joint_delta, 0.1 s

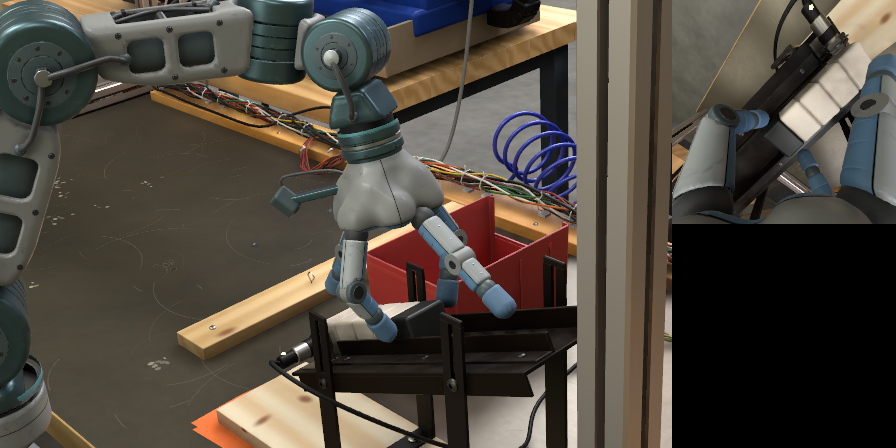R joints -72 6 18 85 36 67 -58, 371 500 239, 25 1 -97, -1 100 0, 61, tips 0 -40 157, 124 0 138, 0 41 157, -124 0 138. Torso joints 529. Camera 1082 -139 793, -71 55 -43, 65 76 -9

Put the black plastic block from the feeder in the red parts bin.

R500500499501499500501490t500505500i500500500m500495500r500500500
